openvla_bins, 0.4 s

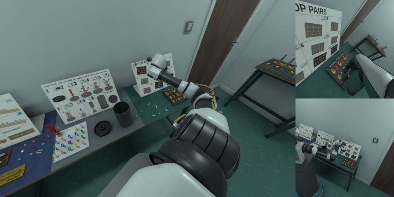R 129 -139 767, 0 68 74, 74 -49 46, 0, tips 18 37 106, 19 54 108, 7 44 68, -10 42 60, -22 40 55. Base. Head -48 47. Camera 663, 0 -67 -74

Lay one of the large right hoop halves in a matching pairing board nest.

127 128 126 128 128 128 0 128 128 128 128 128 128 128 128 128 128 128 128 128 128 128 130 122 123 128 128
